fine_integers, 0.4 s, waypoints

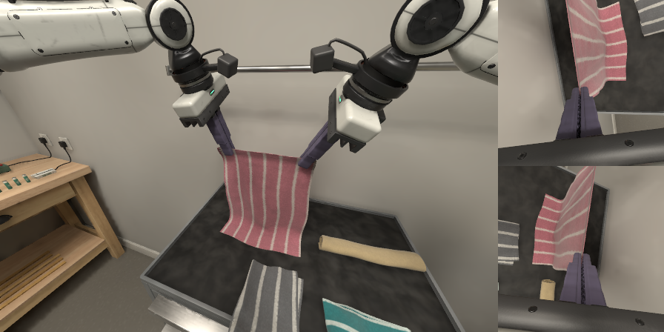R 520 -12 1233, 39 34 -86, 92 -7 39, 2. L 535 180 1235, 37 -17 -91, -92 8 -39, 2. Base. Head 15 28. Camera 158 24 1400, 85 23 -47, 26 -97 0
51973,-1174,123318,21088,21193,8331,195,53545,18049,123480,-19416,21758,-5761,193,0,0,0,2628,4876

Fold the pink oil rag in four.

55870,-1537,119765,20649,20883,8771,295,57412,17704,119989,-19035,21422,-6338,294,2,-8,2,2625,4878
